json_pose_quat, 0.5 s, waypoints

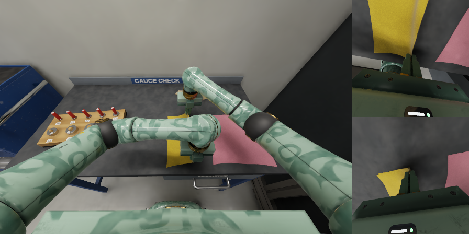R 556 -64 868, 0 0 -100, 1 -100 0, 2. L 316 -70 869, -1 0 -100, -1 -100 0, 2. Base. Head 0 52. Camera 151 0 1343, 62 0 -79, 0 -100 0
{"right": {"position": [0.556, -0.064, 0.868], "rotation": [0.001, -1.000, -0.003, -0.001], "gripper": 0.002}, "left": {"position": [0.316, -0.070, 0.869], "rotation": [0.002, -1.000, 0.003, 0.003], "gripper": 0.002}, "base": [0.000, 0.000, 0.000], "head": [-0.001, 0.906]}

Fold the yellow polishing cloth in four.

{"right": {"position": [0.556, -0.099, 0.841], "gripper": 0.000}, "left": {"position": [0.315, -0.106, 0.843], "rotation": [-0.001, -1.000, 0.004, 0.001], "gripper": 0.001}}
